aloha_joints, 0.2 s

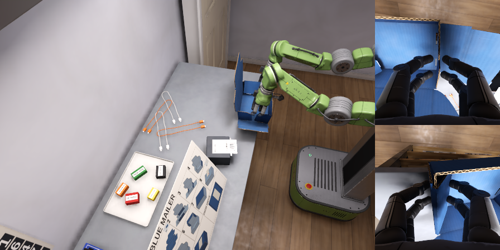R joints -7 -4 64 47 49 -116 -47, 583 -97 38, 19 19 -96, -9 98 18, 34, tips 19 -20 145, 18 29 146, -18 26 146, -18 -19 145. L joints -9 5 57 56 51 -139 -23, 583 126 89, 16 2 -99, -10 100 1, 16, tips 18 16 146, 18 -16 146, -18 -17 146, -18 15 146. Torso joints 679. Base. Camera 579 966 1036, 27 -55 -79, -94 -32 -9
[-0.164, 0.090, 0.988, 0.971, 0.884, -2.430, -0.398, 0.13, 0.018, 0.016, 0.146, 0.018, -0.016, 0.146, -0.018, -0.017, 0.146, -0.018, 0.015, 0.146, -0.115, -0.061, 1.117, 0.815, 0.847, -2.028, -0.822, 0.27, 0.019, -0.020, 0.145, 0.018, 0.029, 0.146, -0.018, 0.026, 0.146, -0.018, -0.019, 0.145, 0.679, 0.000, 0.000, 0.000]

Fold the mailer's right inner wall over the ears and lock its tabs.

[-0.162, 0.104, 1.025, 0.931, 0.921, -2.478, -0.365, 0.24, 0.018, 0.023, 0.146, 0.018, -0.024, 0.147, -0.018, -0.023, 0.146, -0.018, 0.024, 0.146, -0.114, -0.060, 1.112, 0.815, 0.844, -2.023, -0.825, 0.14, 0.019, -0.010, 0.142, 0.018, 0.011, 0.141, -0.018, 0.007, 0.140, -0.018, -0.004, 0.140, 0.679, 0.000, 0.000, 0.000]
